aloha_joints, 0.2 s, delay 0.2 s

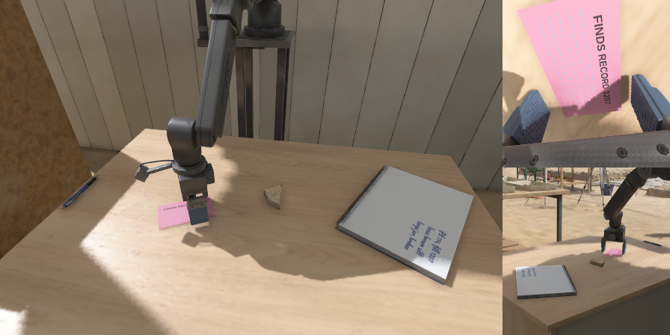R joints 2 85 55 0 40 59, 548 -66 22, 0 0 -100, -87 -49 0, 94. Camera 1006 166 465, -80 -17 -57, -20 98 -1
[0.031, 1.478, 0.964, -0.005, 0.698, 1.033, 1.00]

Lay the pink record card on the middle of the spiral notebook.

[0.032, 1.507, 0.935, -0.005, 0.697, 1.032, 1.00]
